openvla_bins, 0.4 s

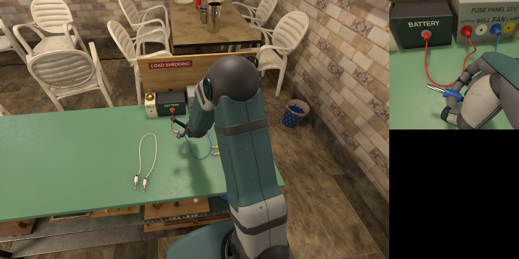R -68 24 913, -56 49 67, 42 -53 74, 2, tips 18 34 106, 19 56 107, 7 45 63. Base. Head -15 49. Camera 769, 0 -66 -75

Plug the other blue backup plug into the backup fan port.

196 105 142 112 154 173 0 128 128 128 128 128 128 128 128 128 128 128 128 128 128
